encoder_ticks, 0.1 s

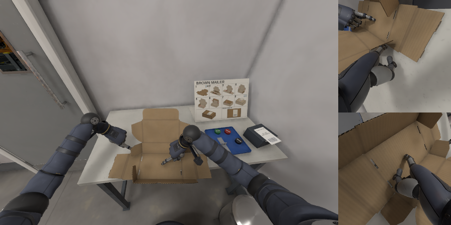R joints 30 27 -41 113 44 -96 -47, 450 -122 802, 25 -37 -89, -4 92 -39, 0, tips 31 83 87, 28 150 87, 6 40 64, -10 38 58, -21 38 55. L joints 39 33 -30 88 67 -91 -96, 568 216 828, 44 10 -90, 41 87 29, 0, tips 31 -83 87, 27 -143 97, 6 -40 64, -9 -38 59, -21 -37 54. Torso joints 660. Base. Camera 134 -11 1382, 76 -11 -64, -14 -99 0
2386,2358,1578,3336,2553,957,1511,0,31,83,87,28,150,87,6,40,64,-10,38,58,-21,38,55,2494,2418,1708,3054,2805,1012,959,0,31,-83,87,27,-143,97,6,-40,64,-9,-38,59,-21,-37,54,660,0,0,2048

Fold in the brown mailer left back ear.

2391,2356,1559,3331,2532,945,1510,0,31,83,87,32,143,96,6,40,64,-10,38,59,-21,38,54,2458,2436,1715,3176,2753,1003,1099,0,32,-83,87,28,-145,95,6,-40,64,-10,-38,59,-20,-38,54,660,0,0,2048
